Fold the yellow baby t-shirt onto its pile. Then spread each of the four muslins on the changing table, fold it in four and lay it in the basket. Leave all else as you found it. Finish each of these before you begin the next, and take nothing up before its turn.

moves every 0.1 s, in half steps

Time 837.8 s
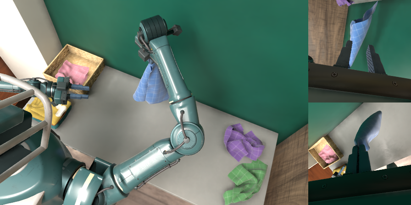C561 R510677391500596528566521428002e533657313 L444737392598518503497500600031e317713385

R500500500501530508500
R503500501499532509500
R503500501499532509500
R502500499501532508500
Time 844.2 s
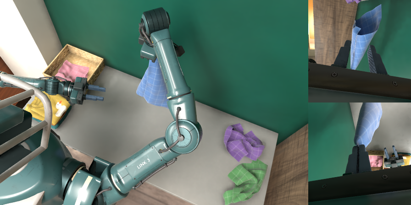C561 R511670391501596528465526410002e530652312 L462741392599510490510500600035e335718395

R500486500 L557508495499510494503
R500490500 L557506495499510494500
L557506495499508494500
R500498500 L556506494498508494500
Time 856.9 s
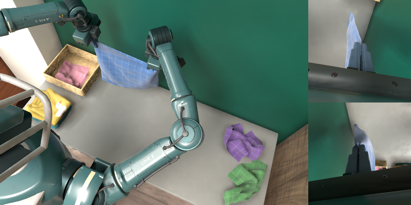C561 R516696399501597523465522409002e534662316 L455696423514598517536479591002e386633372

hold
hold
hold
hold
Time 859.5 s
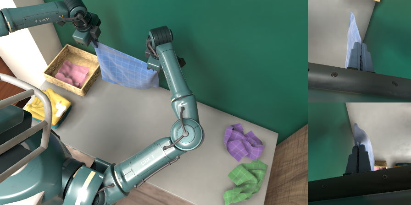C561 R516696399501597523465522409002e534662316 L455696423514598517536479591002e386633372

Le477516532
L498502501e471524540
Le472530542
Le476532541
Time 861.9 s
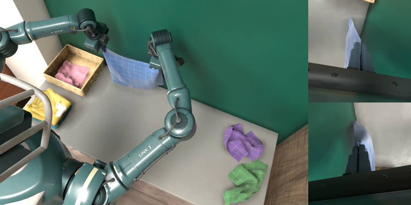C561 R519713412504597524466524409002e532669326 L458720436514597520536476590002e380671401

R487528469502500499500 L488526472
R489530468 L488530471504500498500
R488534466502500499500e518504471 L487534469504500498500
R484538463 L486536467504500498500
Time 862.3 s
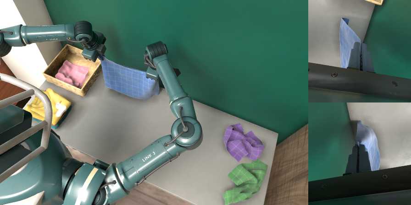C561 R516720405505597526466526410002e536670319 L455726430515596523536473590002e374673402

R483540459 L483538466504500498500
R484544457500500500500 L482538462506500498500
R484544457 L484540461
R483544455502500499500 L484540461504500500500
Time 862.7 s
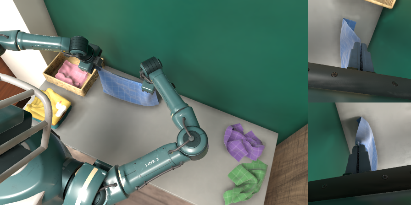C561 R512729396505596526466527410002e540673313 L452735422516595526535470589002e369675403

R481546456 L484542461504500500500
R481546456 L483542459504500498500
R482544458 L483540459e484542509
R484542457500500500500 L485540461502500499500e482602514
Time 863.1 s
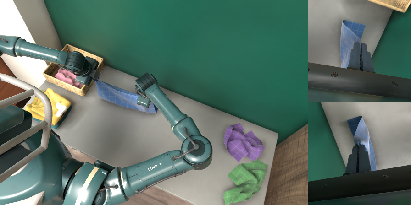C561 R509739386506596527466528410002e543677308 L448744413517594529535467588002e366680404

R482542458e506512484 L485540465502500499500e482644510
R482544458 L483540466e488640497
R483542459 L483538466e488614488
R485542459 L485538465e493592483
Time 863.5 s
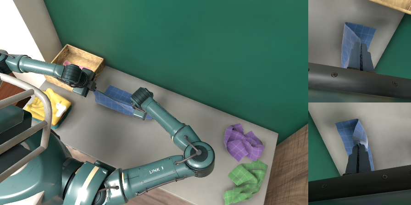C561 R505748377506596527466528410002e545680304 L445752405518594529535466587002e363707404

R485542459 L485538465e494578481
R485542459 L485536465e495570478
R485542459500500500500 L485536465e492562477
R483542459 L485538465e492558475
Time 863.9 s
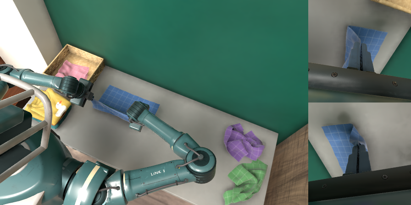C561 R501758369506596528466528410002e547684300 L442760397518594529535466587002e362723400

R483540459 L485538465498498501500e491556473
R483540459e506538484 L485538465e490552472
R485540461 L486538467498500501500e488546472
R485542461e506538482 L485538465e489542474
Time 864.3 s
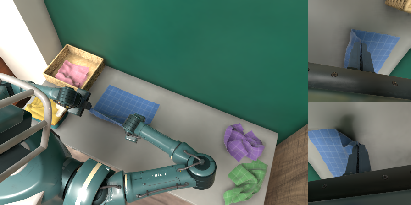C561 R498767360506596528466528410002e548690298 L439769390517594528535467588002e360734394

R484542461500500500500e504546479 L485538465498500501500e489540474
R484538463e501548478 L487534469496500502500e489534474
R492522477 L492520482e493520483
R499508492500500500500
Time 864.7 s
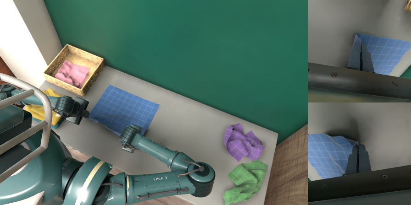C561 R495774353506596528466528410002e548699294 L436775383517595526535469588002e357741389

hold
L500500500
hold
R499502498497496499500 L498502496498496501500e501508493
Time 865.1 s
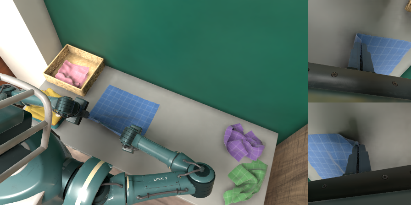C561 R495774353506596528466528410002e548699294 L436775383517595526535469588002e358741389

R495508489495486498500 L495506489493486499500e501538467
R494512481490478498500 L491512484490478498500e502562443
R492514475488474498500 L490514481488474498500e504566433
R491514478488474498500 L491514480488474498500e508560431
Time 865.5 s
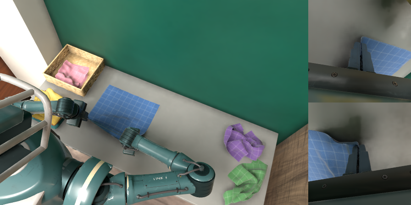C561 R493777349503598522482522404002e548699294 L435778379514597521520476595002e358752378

R491514478490472498500 L491514480488472498500e511554428
R492512482491476499500 L490512482490476498500e510544437
R495506487494486501500 L493508490496486500500e504524464
R500502496497496499500
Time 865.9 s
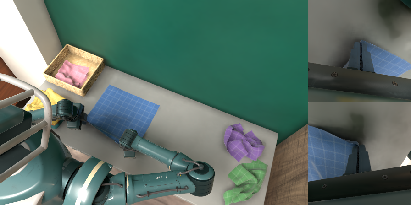C561 R492779346501599517496517401002e548699295 L433780376513598518506481598002e360761366

hold
L500500500500500500500
R500500500500500500510 L500500500500500500507
R499502498500500500508 L499502498500502500500
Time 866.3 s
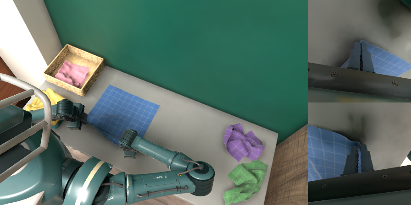C561 R492779346501599517496517401010e548699295 L433780376513598518506481598002e360761366

R498504496500500500507 L498504496502504499512
R498504496 L497504493502504499500
R498504494 L496504491503504501514
R497502493 L496502491503506501500
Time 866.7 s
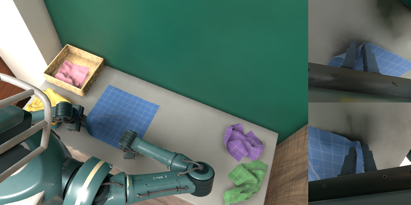C561 R491780344501599517496517401015e548699295 L432781374513597519510480597016e359761365

R496502491 L495502489503508501500
R495502489498500501500 L494502485503508501500
R495500487496500502503 L492500482503508501500
R494500485496500502500 L491500478503508501500
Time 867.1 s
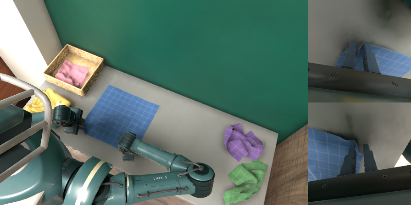C561 R490780342500599515496515401018e548700294 L431781371514597520516478596016e357761365

R493500483496500502500 L492500477503510501503
R492500482494500502500 L492502475503510501500
R493500483 L490500476501510502497
R496500491498500501500
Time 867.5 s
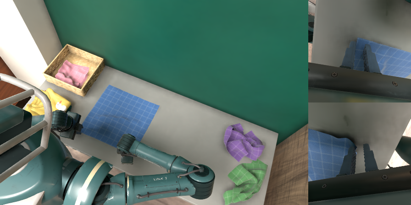C561 R489780338499599512496512401018e548700293 L429781366514597520523477595016e355761364

L498500496
hold
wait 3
R500498500 L500498500500500500503
R500488500e499486503 L500488500e501488502
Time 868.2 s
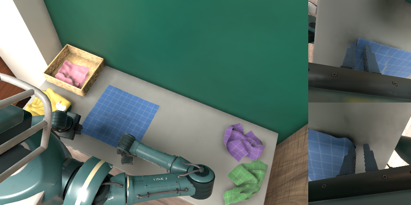C561 R489780338499599512496512401018e548700293 L429781366514597520523477595019e355761364

R500470500e499468503 L500470500e499470503
R500456500e500458500 L500456500e501458502
R500450500e501456497 L500450500e504456500
R500452500e500456500 L500450500e503458501
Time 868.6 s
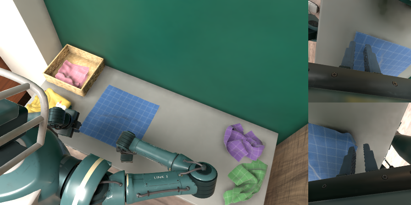C561 R489771338499599512496512401018e548692293 L429772366514597520523477595019e356754364

R500456500e500456500 L500456500e501458502
R500462500e500460500 L500462500e498460501
R500472500e499466503 L500472500e494460496
Re500480504 Le494476496
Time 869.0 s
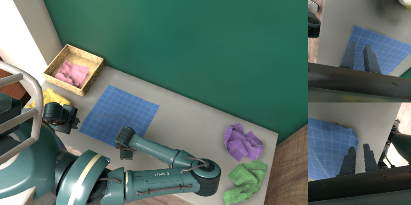C561 R489763338499599512496512401018e548683293 L429764366514597520523477595019e356745364

hold
hold
hold
R500498500
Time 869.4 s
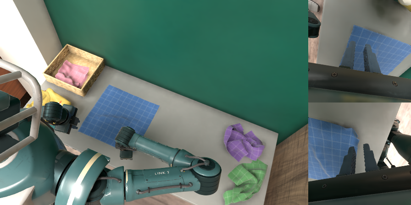C561 R489763338499599512496512401018e548682293 L429764366514597520523477595019e355744364

R501498502500496500503 L501498502500502500503
R504494505499484498500 L501492506500510500500
R508490509498474496505 L501486513499518503504
R511488511498468496500 L502482514497522503500
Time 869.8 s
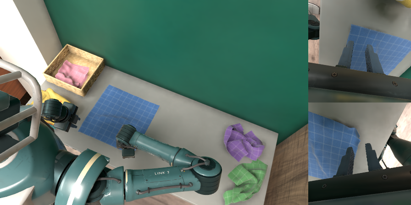C561 R490761340499599511510511401025e548681293 L429762368515597518532478592026e355743366

R511490511498468496503 L502484514497522503503
R511490511498468496500 L501484513498522501500
R509490511498468496503 L502482514498522501503e495476535
R509490511498466496500 L502482514498522501500e495466545
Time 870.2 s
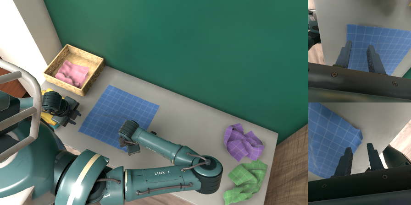C561 R492759342499600510534509406031e548679293 L430758371516598514547480586032e355739372

R511490511498466496503 L502484514498520501500e495466544
R511490511499468498500 L501484513498518501500e495474530
R511492511499468498500 L503484512498516501504e498480520
R509494511498468496500 L502484514498514501500e498480520
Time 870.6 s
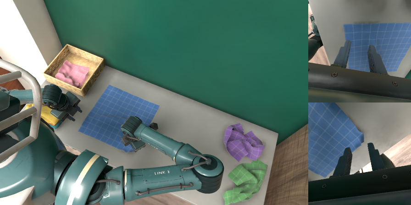C561 R495757344499600509556508418034e548677293 L430754374517598510558482579036e354733379

R509494511498468496500 L502484514497512499500e495478524
R510494513499468498500 L502484514497510499500e495478524
R510496513499466498503 L502484514499508498500e496476521
R510496513498466496500 L502484514499506498500e495476519
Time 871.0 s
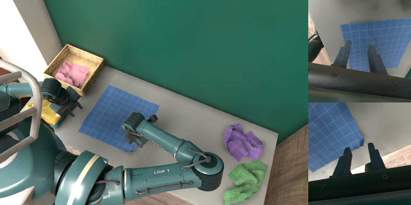C561 R497756347499600507575505434037e548675295 L430751377519598508563482575036e353728384

R509496511498468496500 L501484513e496478517
R509498511499468498500 L501484513499504498500
R510498513499466498500 L502484514499504498500
R510498513499466498500 L502484514499504498500
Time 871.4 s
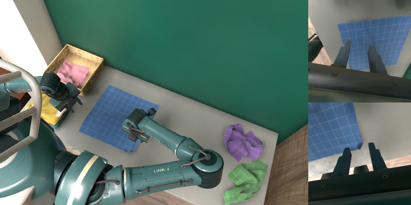C561 R499756350499600506589503455037e548674296 L431747380520598506565482574036e353725387

R510498513499468498500 L502484514
R509498511499468498500e499490507 L502486514497504499500e499484513
R509496511499466498500e499488507 L502484514497504499500e495480515
R512498512499468498500e499492507 L502484514499504498500e497482512
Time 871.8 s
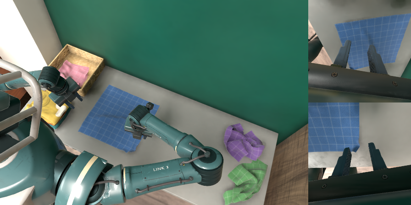C561 R501755352499600505598502479037e548672298 L431744383521598505567482572036e352721389

R510498513499468498500 L502484514
R510498513499466498500 L502486514499502498500
R510498513499466498500 L501486513499504498500e497478512
R510498513499466498500 L502484514e494472516
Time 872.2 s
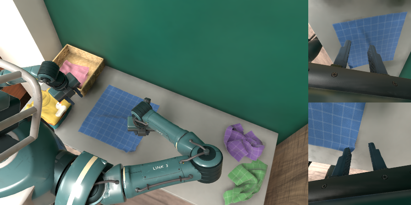C561 R503755355500600505600500504037e547671299 L431741386522597504569481570036e352718392

R510498513499466498500 L502484514499502498500e495476513
R509498511497466499500 L502484514499502498500e498484510
R510498513497468499500 L502484514499502498500
R510498513499468498500 L502484514499502498500
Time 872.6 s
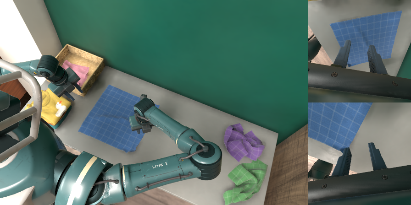C561 R505754358500600503596499529037e547670301 L432737389524597503569481570036e351714394

R510500513499466498500 L501486513
R510500513499466498500 L502486514499502498500
R510498513500466500500 L502484514
R510498513498466501500 L502484514499502498500e499484507
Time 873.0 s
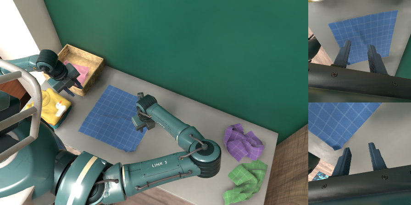C561 R507754361499600503585499552037e547670302 L432734392525597502570481569036e351712395

R510500513497466499500 L502486514e496478510
R509500516499466498500 L502486514e496476510
R509498516500468500500 L502486514500502500500e498480510
R510498513500468500500 L501484513499502498500e499484507
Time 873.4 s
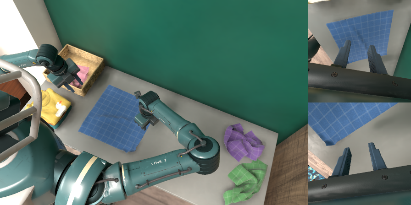C561 R509754364500600502569499572037e546670304 L433731395525597501571481568036e350708397

R510500513499466498500 L501486513
R509500516497466499500 L502484514
R508500514498466501500 L502484514
R510500513498466501500e495494513 L502486514499502498500
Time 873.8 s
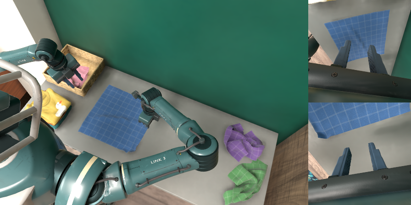C561 R511754367500600500548500588037e545670307 L433728399526597501571480568036e351706398

R510500513500470500500 L503488512
R506500508500482500500 L501492508
hold
hold
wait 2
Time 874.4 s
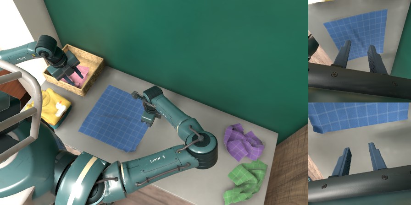C561 R512754369500600500538500592037e545669308 L433726400527596500571480568036e351705399

hold
L501500497
L506500493499506498500
L510498487498514494500e498494501
L515496479494518492500e496490502
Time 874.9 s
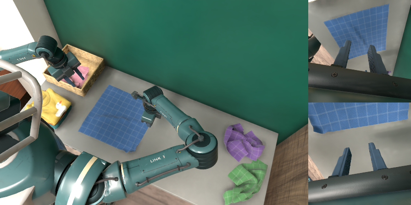C561 R512754368500600500538500592037e545669308 L435726398529596497575479563036e351704399

L518494471493524490500e497488503
L524494464495530487500e500488504
L528490458493536483500e500488504
L531486450490540481500e498486505
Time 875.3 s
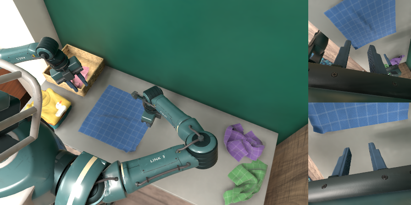C561 R512754368500600500538500592037e545669308 L440724389537592484585473545036e351702400

L531482445488542477500e498484505
L531476441487542471500e495482504
L532470437488544466500e493482505
L533464434486542462500e493480505
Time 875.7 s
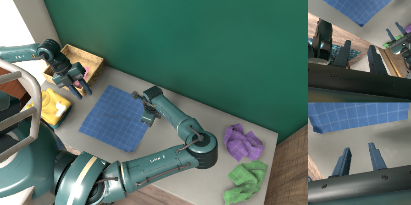C561 R512754368500600500538500592037e545669308 L447719376548580463588456519036e350698401

L534456436486540458500e493478505
L533450438485536454500e493476505
L533442445485530450500e493474505
L534438457487522449500e489476505
